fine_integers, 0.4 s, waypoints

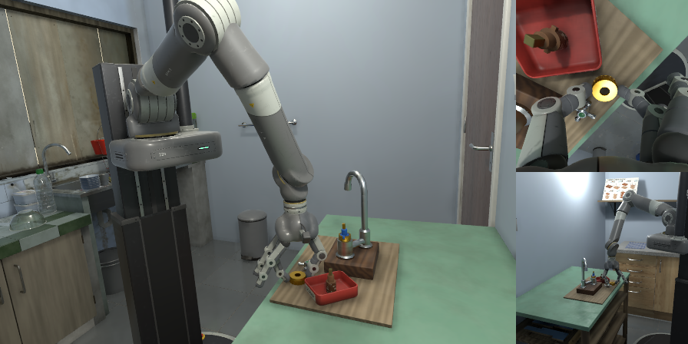R 422 197 33, 1 0 -100, -57 -82 -1, 40, tips 0 -28 176, 30 110 168, 0 36 178, -30 111 168. Base. Camera 980 -363 473, -77 61 -20, 63 77 -8
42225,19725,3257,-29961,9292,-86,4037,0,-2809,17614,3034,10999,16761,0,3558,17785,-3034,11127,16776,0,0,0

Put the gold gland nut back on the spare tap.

42695,20141,5606,-30047,9331,-45,2511,0,-1870,17367,3034,9747,17444,0,2348,17525,-3034,9900,17424,7,0,5
